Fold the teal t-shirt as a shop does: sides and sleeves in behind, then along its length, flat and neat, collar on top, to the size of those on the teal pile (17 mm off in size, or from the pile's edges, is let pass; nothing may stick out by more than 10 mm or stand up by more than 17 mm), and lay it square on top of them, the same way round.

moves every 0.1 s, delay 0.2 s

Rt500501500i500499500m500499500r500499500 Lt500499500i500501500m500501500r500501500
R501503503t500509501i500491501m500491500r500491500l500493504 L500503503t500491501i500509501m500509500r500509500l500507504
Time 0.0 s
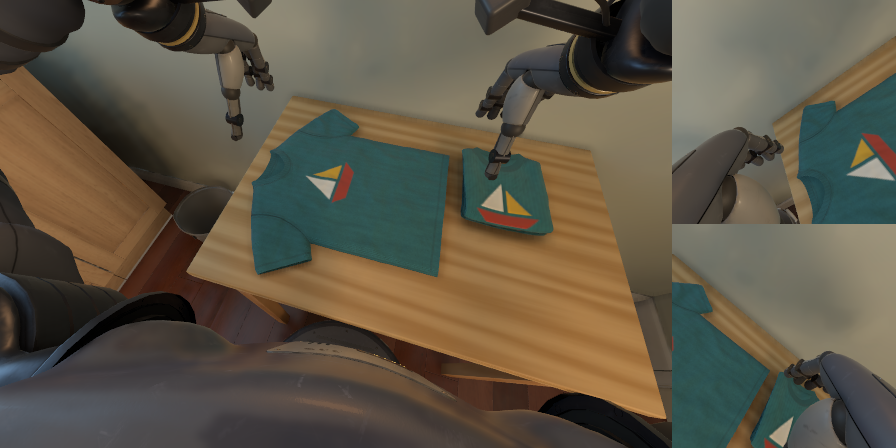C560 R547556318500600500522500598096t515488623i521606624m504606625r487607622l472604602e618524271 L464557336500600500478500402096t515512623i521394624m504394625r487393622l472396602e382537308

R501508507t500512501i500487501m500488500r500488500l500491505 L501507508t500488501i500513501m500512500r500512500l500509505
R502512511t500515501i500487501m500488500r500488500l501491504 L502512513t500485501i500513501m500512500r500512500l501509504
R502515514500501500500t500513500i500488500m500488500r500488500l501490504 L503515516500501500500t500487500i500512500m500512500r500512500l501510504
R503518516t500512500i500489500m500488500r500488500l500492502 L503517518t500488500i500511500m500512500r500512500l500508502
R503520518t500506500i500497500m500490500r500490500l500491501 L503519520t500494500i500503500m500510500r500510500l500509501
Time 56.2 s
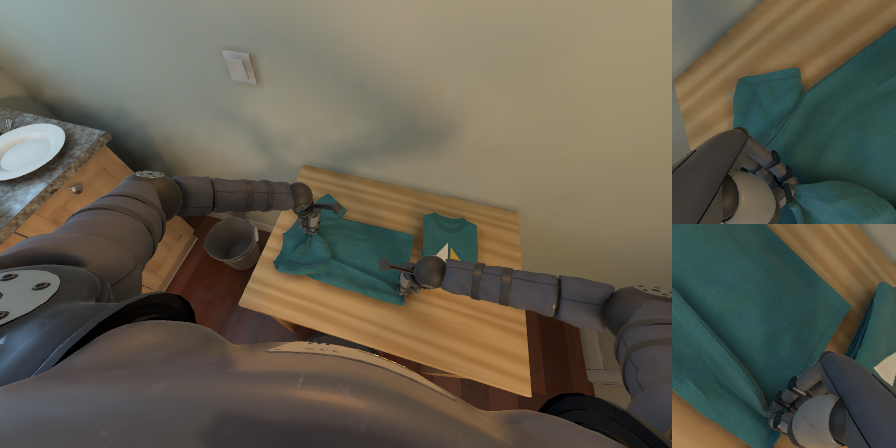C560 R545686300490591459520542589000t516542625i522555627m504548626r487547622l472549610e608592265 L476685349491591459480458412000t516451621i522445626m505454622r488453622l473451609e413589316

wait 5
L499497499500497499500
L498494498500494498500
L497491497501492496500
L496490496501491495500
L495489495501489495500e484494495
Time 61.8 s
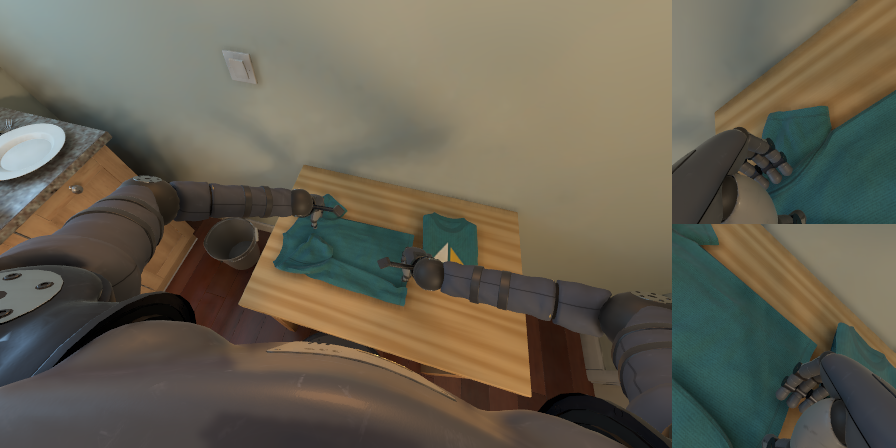C560 R549684316497599487522513597036t515521624i521573625m504572625r488573622l472575609e607594264 L479682361497599487480487403036t515479624i521427625m504428625r488427621l472425609e412590314

R505493520503500500500 L505493516503502499500
R505494520503501500500 L505494517503501500500
R505494520 L505494517503500500500
R505494521502501499500 L506495517502501499500
R505493522503501499500 L506495518502501499500
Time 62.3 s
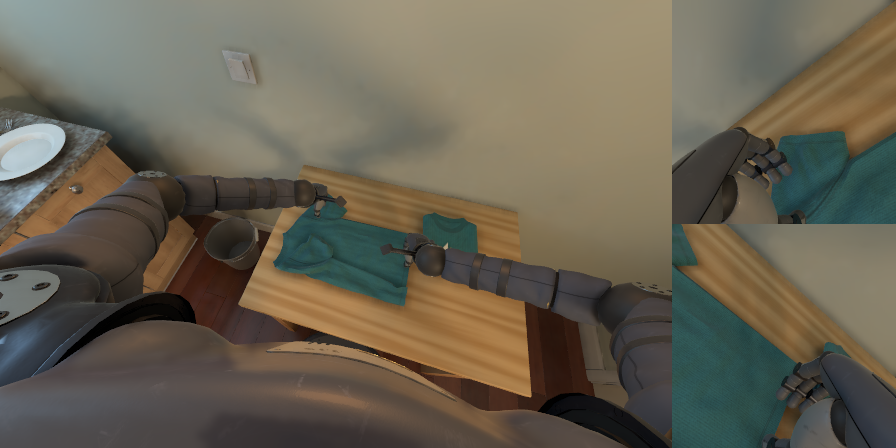C560 R551681327498600493523507597036t515521624i521573625m504572625r488573622l472575609e607592267 L482679370498600493478493403036t515479624i521427625m504428625r488427621l472425609e414589316

R505493522503501499500e497495510 L506495518503501499500e510496507
R505493522 L506495519503501500500
R506493523502501500500 L506496519502501500500
R506493524503501500500 L506496520502501499500
R505493522503501499500 L506496519502501499500
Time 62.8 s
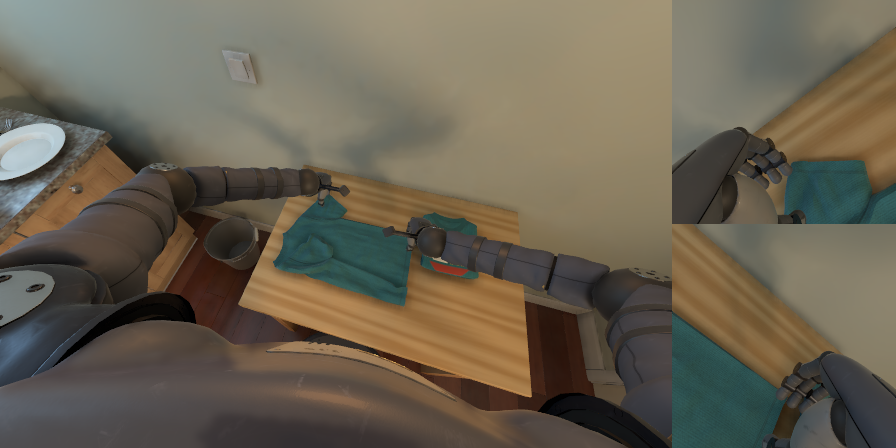C560 R554677339499600497524503597036t515521624i521573625m504572625r488573622l472575609e605590271 L485676380499600498476497403036t515479624i521427625m504428625r488427621l472425609e420587319

R503496513 L503497511
L501498504501500500500
L500500500
L500500499
hold
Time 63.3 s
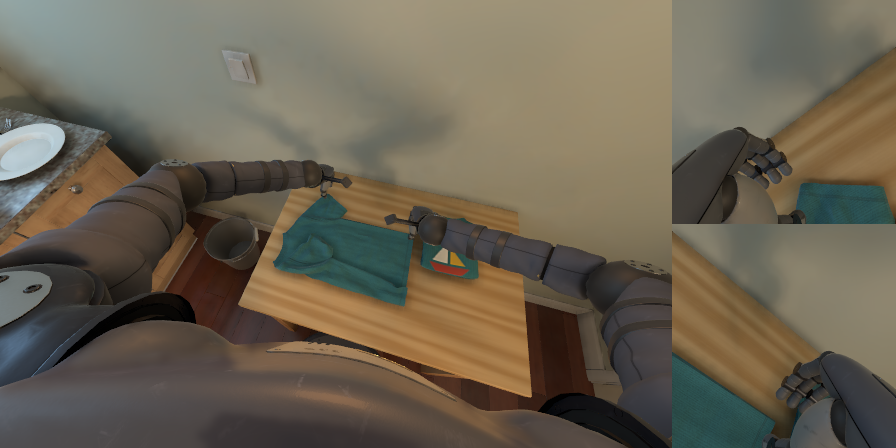C560 R556675346500600500525500597036t515521624i521573625m504572625r488573622l472575609e603589274 L487675386500600500475500403036t515479624i521427625m504428625r488427621l472425609e424587320

R500500500
R500501501 L501501501500501500500
R500502503 L503502501500504500500
R500503505 L506503501500507500500
R500505506499500500500 L507505502500508500500
R500506507 L508506503499510500500
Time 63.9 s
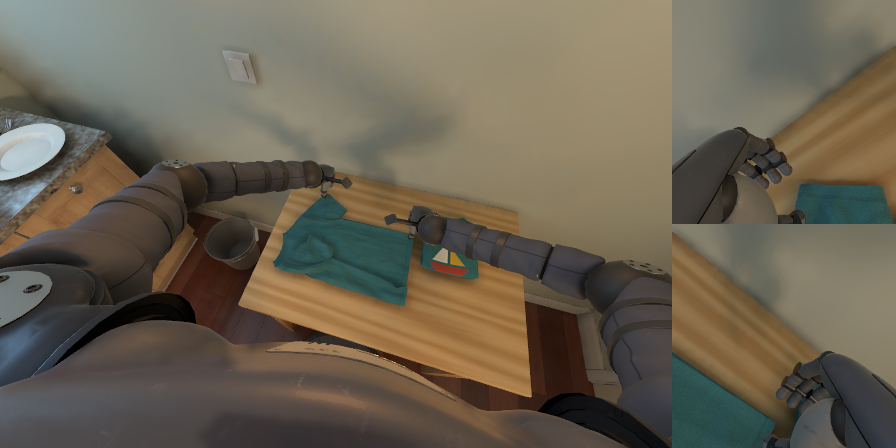C560 R556675347500600500525500597036t515521624i521573625m504572625r488573622l472575609e603589274 L488675386500600500472500404036t515479624i521427625m504428625r488427621l472425609e425587321

R500507508 L508508502499511501500
R500508507499500501500 L507508502499512501500
R500510505e493501506 L507510501499513500500
R501510505 L505510502499513500500
R500510504 L505511502500513500500
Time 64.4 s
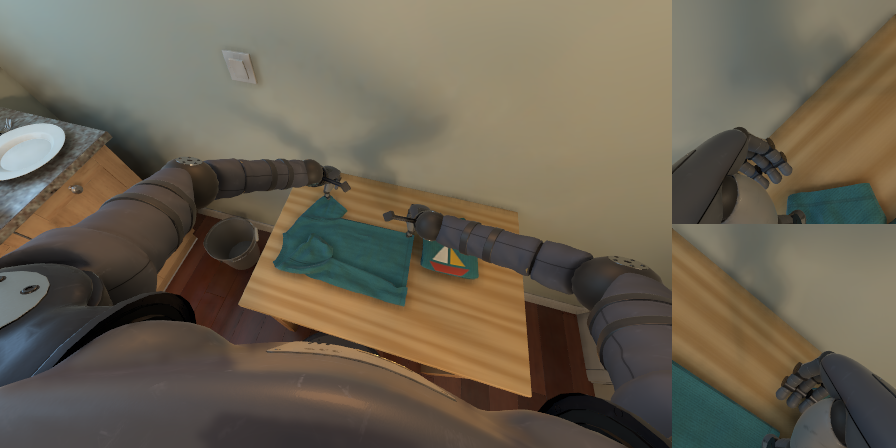C560 R556679350500600498525502597036t515521624i521573625m504572625r488573622l472575609e600591276 L492679387499600498455498411036t515479624i521427625m504428625r488427621l472425609e430587322

R500511502499500500500 L503510502500511500500
R500511501 L502511501500507500500
R500511501 L501511500500504500500
R500511500 L500510500500503500500
R500509500 L500509500
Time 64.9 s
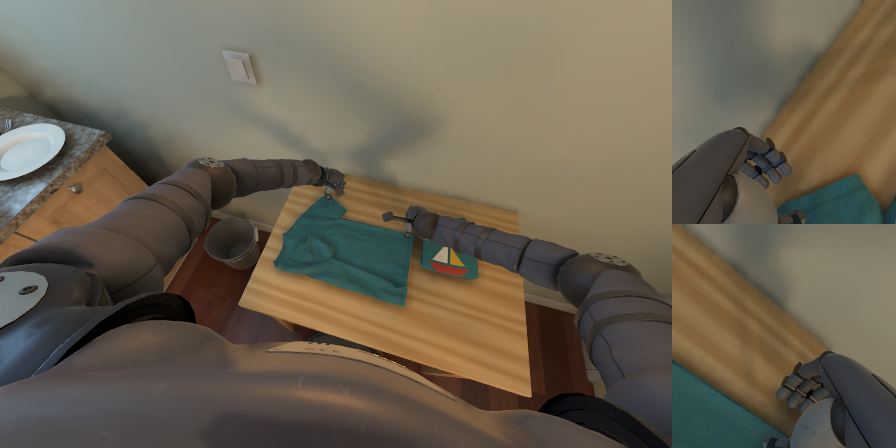C560 R556685352499600497525503597036t515521624i521573625m504572625r488573622l472575609e596593278 L494685388498600498438497422036t515479624i521427625m504428625r488427621l472425609e438588322

R500508500 L500508500500501500500
R500506500 L501506500500501500500
L500503500
hold
hold
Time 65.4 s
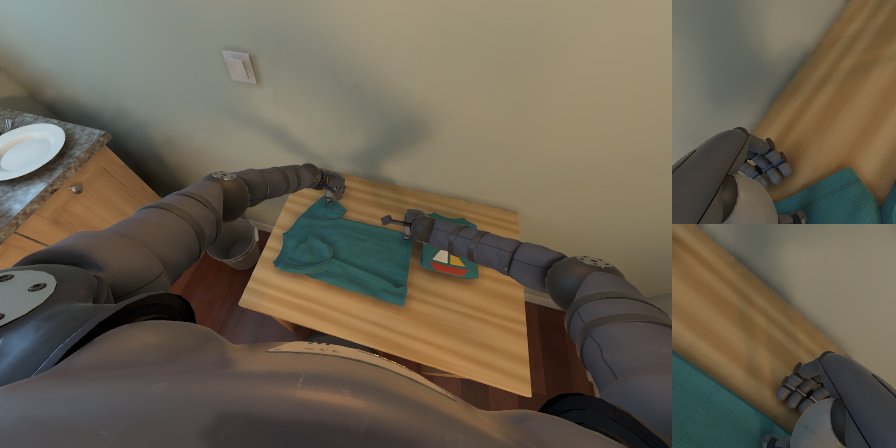C560 R556689352499600497525503597036t515521624i521572625m504572625r488573622l472575609e593595278 L494689388499600498435497424036t515479624i521427625m504428625r488427621l472425609e443593319

L500501500
hold
hold
R499501498501500500500t500505500i500496500m500495500r500495500l500494500 L498501498501500499500t500495500i500503500m500505500r500504500l500506500
R499501496503500499500 L497501497502500499500
R499501495t501505500i500496500m500495500r500495500l500494500 L497502496i500503500m500505500r500504500l500505500e492496502
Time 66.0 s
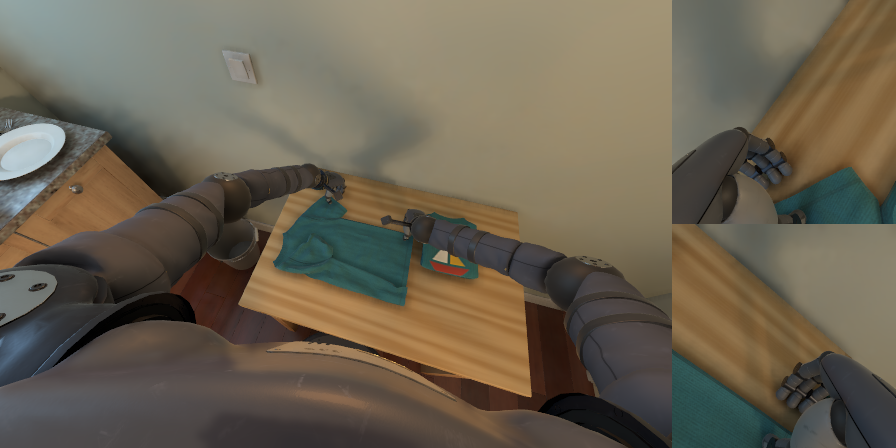C560 R556689352499600497525503597036t515521624i521573625m504572625r488573622l472575609e593595278 L494689388498600498435498424036t515479624i521427625m504428625r488427621l472425609e443593319

R499502496t501504500i500496500m500495500r500495500l500495500 L497502497501500499500t500496500i500503500m500505500r500504500l500505500e494496503
R500502497t500504500i500496500m500495500r500495500l500495500 L498502497t500497500i500503500m500505500r500504500l500505500
R499502497t500503500i500496500m500495500r500495500l500495500 L497502498t500497500i500503500m500505500r500504500l500505500
R499502497t500503500i500496500m500495500r500495500l500495500 L497502497t500497500i500503500m500505500r500504500l500505500
R499502497t500503500i500496500m500495500r500495500l500496500 L497502497t500497501i500503501m500505500r500504500l500505500
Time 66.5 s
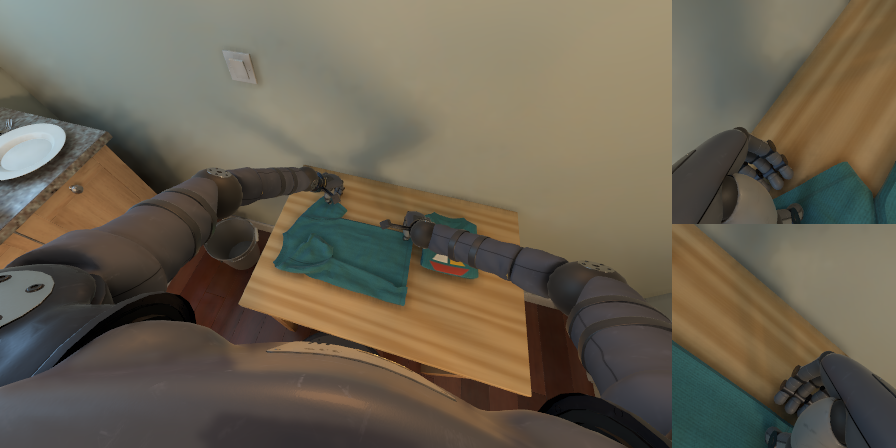C560 R556689351500600500525500597021t515529624i521566625m504564625r488564622l472565609e594596277 L493689387500600500435500424023t515472624i521432625m504436625r488434621l472434609e439591320

Rt500503500i500495500m500495500r500495500l501496500 Lt500498501i500503501m500505500r500504500l501505500
R500502499t500503500i500495500m500495500r500495500l501495500 Lt500498501i500505500m500505500r500504500l501505500
Rt501503501i500495500m500495500r500495500 Lt500496500i500507500m500505500r500504500l500505500
Rt501503501i500495500m500495500r500495500l500496500 L499502500t500495500i500506500m500506500r500504500l500504500
Rt501504500i500495500m500495500r500495500l500496500 Lt500494500i500506500m500506500r500504500l500505500
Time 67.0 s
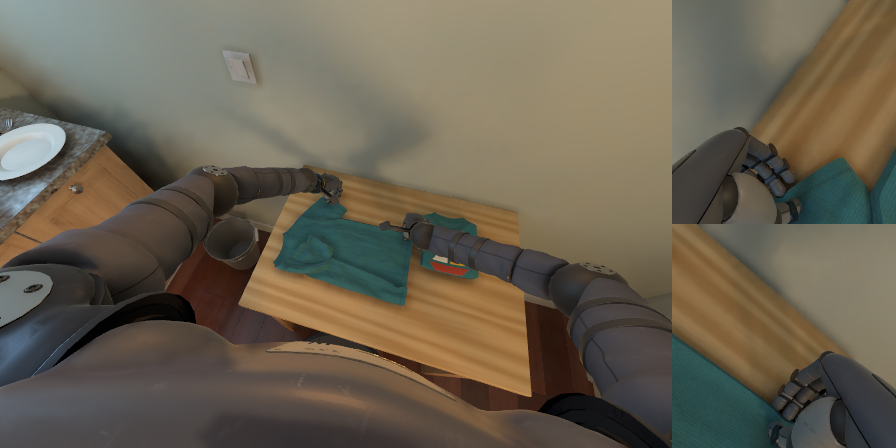C560 R555689350500600500525500597009t514534624i521559625m504556625r487556622l473558609e595596276 L492689386500600500435500424011t515467625i521437626m504444626r488440621l473442609e438591321

Rt501506500i500495500m500494500r500494500l500496500 Lt500494500i500507500m500506500r500504500l500505500
Rt501507500i500494500m500494500l500496500 Lt500493499i500507499m500505499r500504500l500504500
Rt501502499i500494499l500496500 Lt501496499i500508498r500505500
Rt501511497i500495498m501496498 Lt501488497i499506498m500505498r500506500
Rt503528489i499487494m502492495 Lt503473488i498513494m501508495
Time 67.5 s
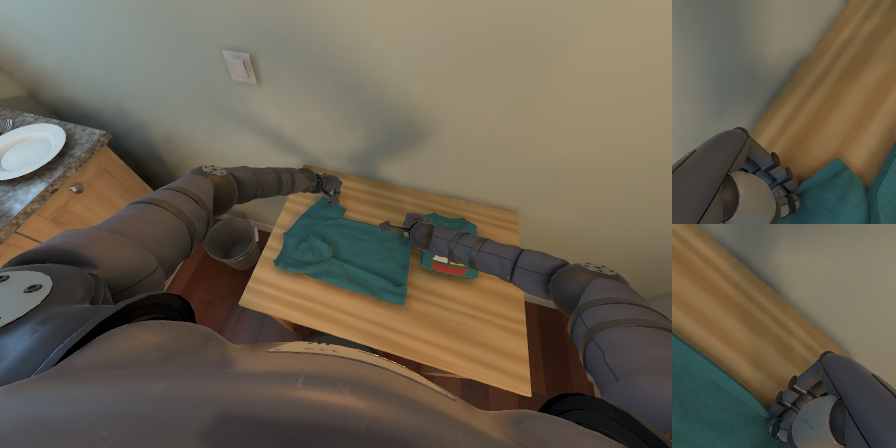C560 R555689350500600500525500597000t515537626i521552626m503549627r487548622l473552609e595596276 L492689386500600500435500424000t514462625i521448626m504450627r488447621l472450609e438590321

Rt505542479i498480490m502488493 Lt506459478i497521490m501512493
Rt506545474i497477488m501486491 Lt507457475i498524488m502513492
hold
Rt506543475i497476488m502486492
Lt508465478
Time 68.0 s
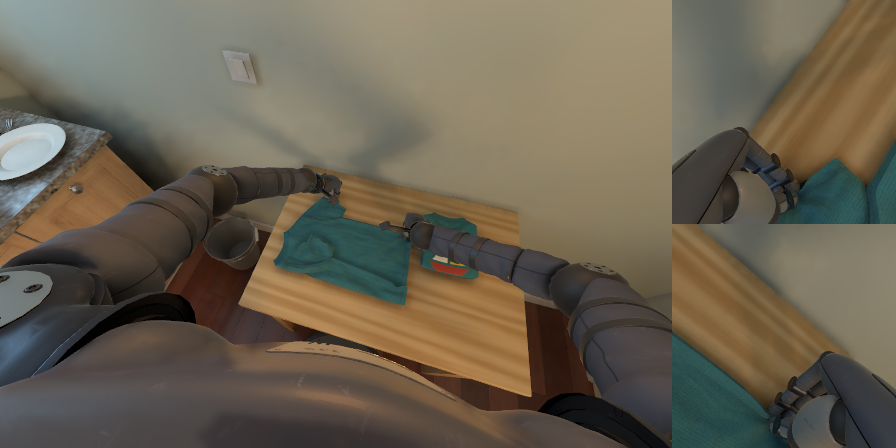C560 R555689349500600500525500597000t515539625i521552626m503549626r487547622l473549609e595596276 L492689386500600500435500424000t514457624i522448626m505452626r488453621l472451609e438591321

hold
hold
R500501500 L500496500500499500500
R500499499 L499491499500498500500
R500496499 L499487498499497500500
R500494498 L499485496499496500500
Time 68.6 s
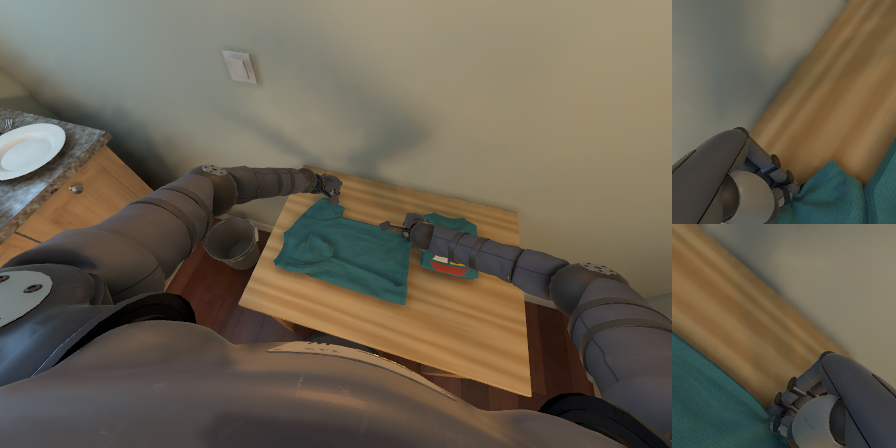C560 R555689349500600500525500597000t515540625i522552626m504550627r487547622l473549609e595596276 L492689386500600500435500424000t512452622i521450625m502452625r488453621l472451609e437590321

R500493497 L499482494500495500500
R499493496e505495501 L498481492500495500500e478493500
R498493496 L497481491500494500500e477495498
R498493495501500500500 L497481490501493499500e476498495
R499493494502500500500 L496481485502493499500
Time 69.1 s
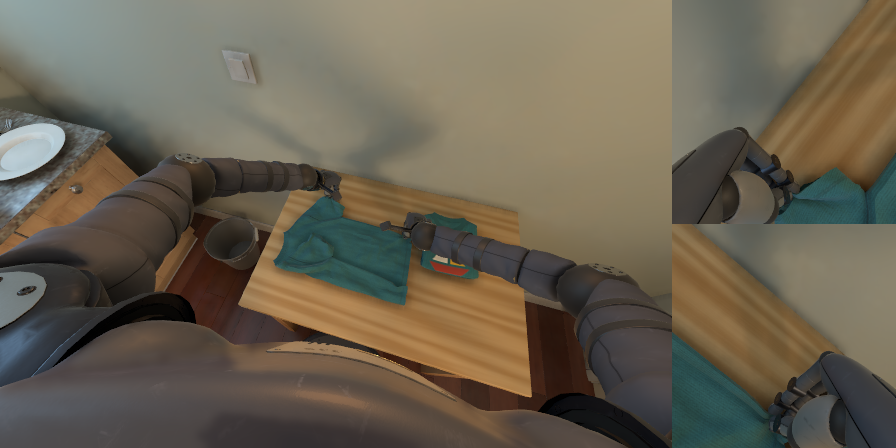C560 R555686348500600500525500597000t515540625i522552626m504550627r487547622l473549609e597595275 L491681383500600500441500419000t512452622i521450625m502452625r488453621l472451609e427585323

R498493493503500499500 L495480482502492499500
R497494492 L494481479502491499500
R498495492502500499500 L493484478502491499500
R498496492503500500500 L493488478502491499500
R497496491503500500500 L494490479503491499500
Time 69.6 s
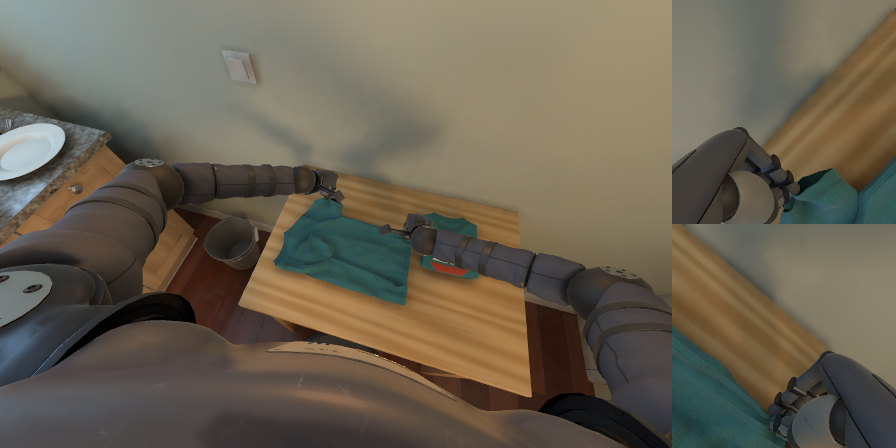C560 R554683345501600503525497597000t515540625i522552626m504550627r487547622l473549609e600594273 L489670375501600503454503411000t512451622i521450625m502452625r488453621l472451609e414585318

R498497491503500499500 L495492478503491499500
R499497492503500499500 L495493479502492499500e490504491
R498498492502500499500 L495495481502493499500e492503493
R498499493502500499500 L496496483502493499500
R498499494502500500500 L497498484502494499500
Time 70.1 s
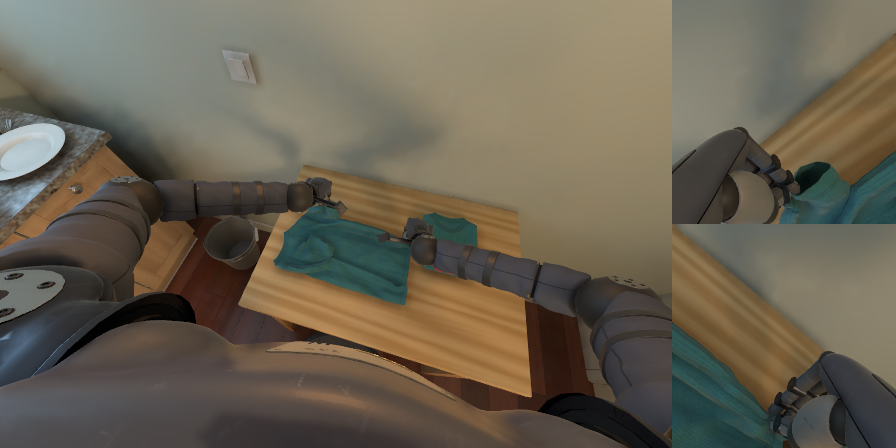C560 R553681340502600509525491596000t515540625i522552626m504550627r487547622l473549609e602595269 L486664364503600508469509405000t512451622i521450625m502452625r488453621l472451609e405588312

R499499495502500500500 L497499487501495500500
R499500497 L498500492
hold
R500500500
hold
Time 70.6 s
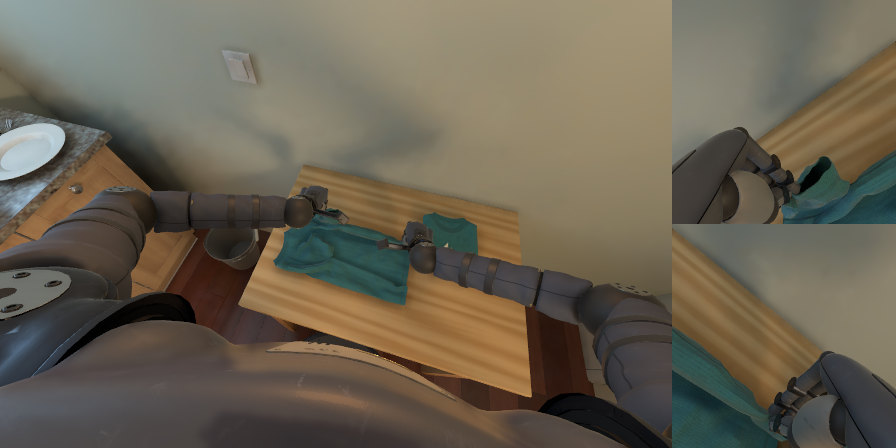C560 R552680338503599512525488596000t515540625i522552626m504550627r487547622l473549609e603596267 L484663357503599511478512403000t512451622i521450625m502452625r488453621l472451609e403591309

hold
L500500500501500500500
L500499499
R501499499 L499496499500499500500
R501498498501500500500 L498493499501498500500
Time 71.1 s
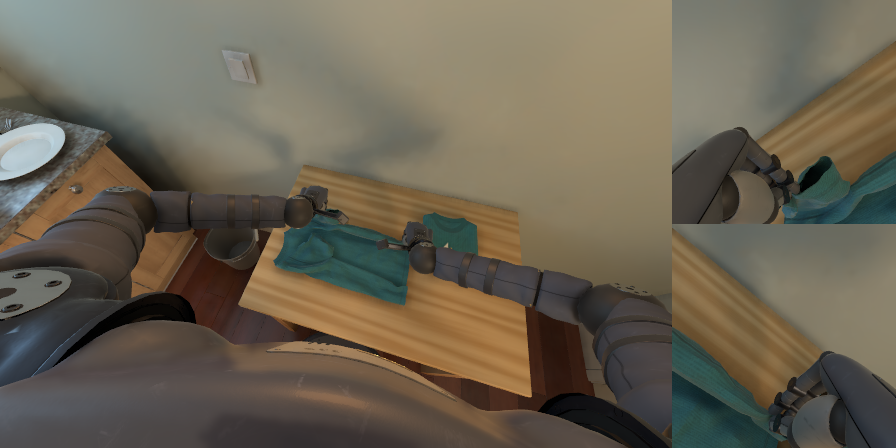C560 R552680338503599512525488596000t515540625i522552626m504550627r487547622l473549609e603596267 L484663357502599512478512403000t512451622i521450625m502452625r488453621l472451609e403591309

R501497498 L497492498501497500500
R500497497501500499500 L496492496501497500500
R500497496502500499500 L495492495502497499500
R499498495502500500500 L495494493502496499500
R499499494502500500500 L495497491502495500500
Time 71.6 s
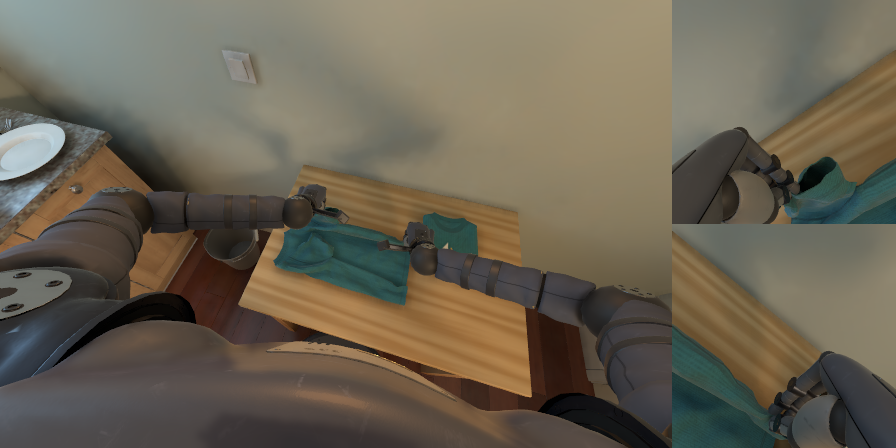C560 R552679337504599513525486596000t515540625i522552626m504550627r487547622l473549609e604596266 L483660356502599513482514403000t512451622i521450625m502452625r488453621l472451609e402590308

R499500494503500499500 L496500489503495500500
R499501493504500499500e500502497 L496501487504495500500
R498501492504500499500 L495503485504494500500
R498502492503500499500 L495504485503494500500e501506495
R498503492503500499500 L496505485503495500500
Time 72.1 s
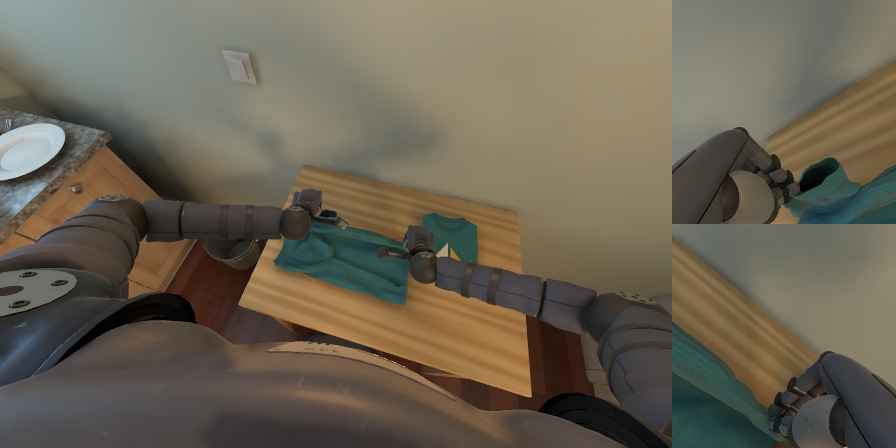C560 R552679334505598518525481595000t515540625i522552626m504550627r487547622l473549609e604597264 L480658351502598519490519402000t512451622i521451625m502452625r488453621l472451609e400593305

R498503494 L497505487503496500500
R498503495502500500500 L497505489502497500500
L499503495
R500500499
L500500500
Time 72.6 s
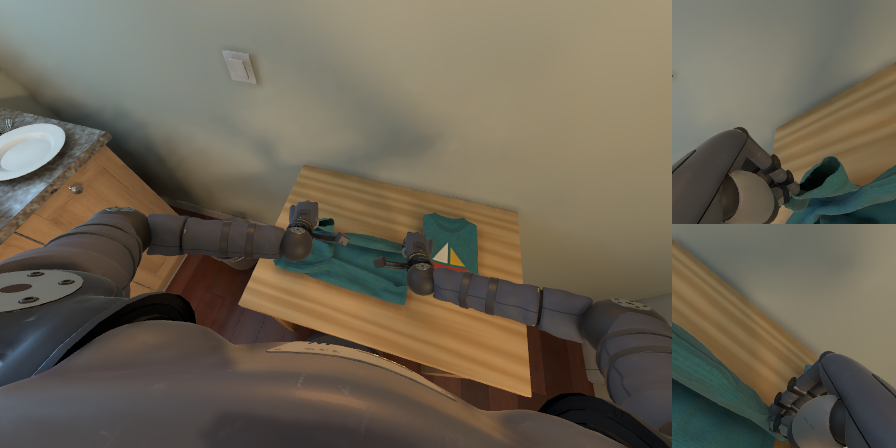C560 R551680331506597523525476594000t515540625i522552626m504550627r487547622l473549609e604599262 L478661344500597524499524403000t512451622i521451625m502452625r488453621l472451609e400596301

hold
hold
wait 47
L500500499
R500501498501500499500 L499501496501499500500
R499501496 L498503492502498500500
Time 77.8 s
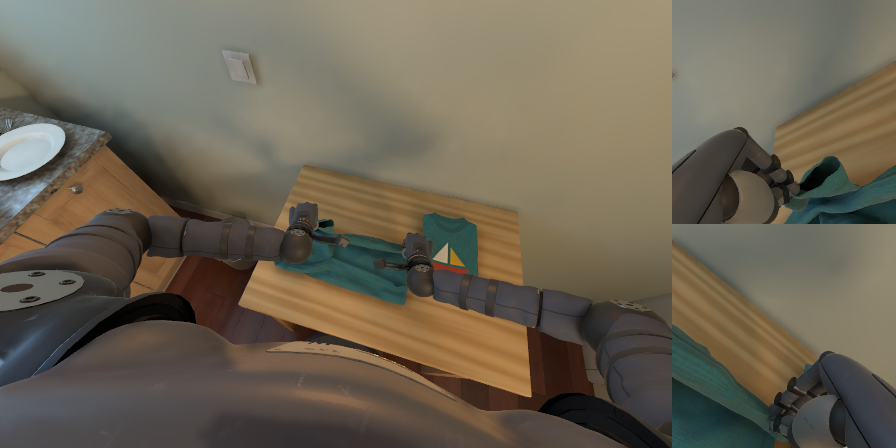C560 R551680330506597524525476594000t515541625i522552626m504550627r487547622l473549609e604599262 L478661343500597524499524403000t512451622i521451625m502452625r488453621l472451609e400597301

R499502494502500500500 L497505489502497500500
R499502493503500500500 L496506487502497500500
R499503492503500499500 L496507485503496500500
R498503493503500499500 L496508484503496500500
R498503493503500499500 L496509485503496500500e503508493
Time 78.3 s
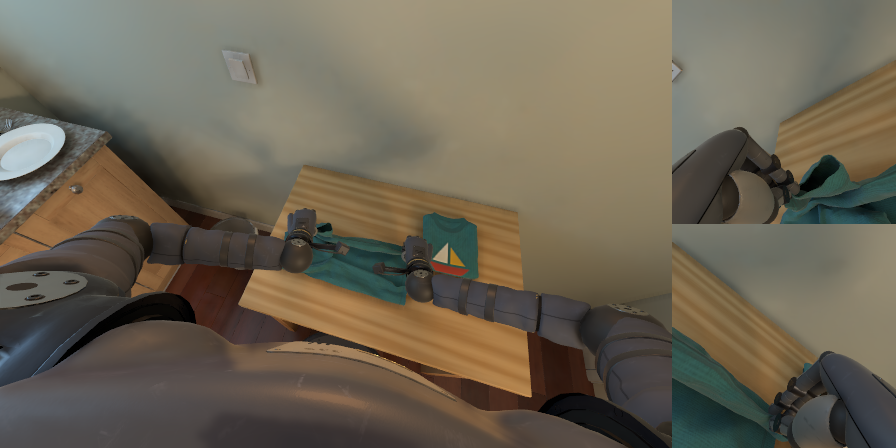C560 R551681328506596526524473593000t515541625i522552626m504550627r487547622l473549609e604600260 L477663339499596527502527404000t512451622i521451625m502452625r488453621l472451609e400599299

R498504492503500499500 L496510485503496501500e504507494
R499504493503500499500 L496510486504497501500e504508493
R499503494503500499500 L497511487504497500500
R499503494503500499500 L497511488503498500500
R499503495503500500500 L497510490502498501500
